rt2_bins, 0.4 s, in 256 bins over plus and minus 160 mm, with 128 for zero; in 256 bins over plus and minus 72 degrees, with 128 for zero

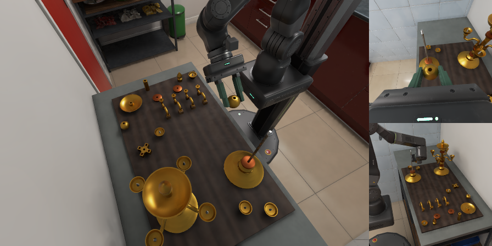R 428 209 1155, 0 74 -67, 100 0 0, 39. Base. Camera 686 476 1581, -18 -51 -84, -92 40 -4

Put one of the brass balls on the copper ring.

0 114 190 160 128 128 128 187 128 128 128
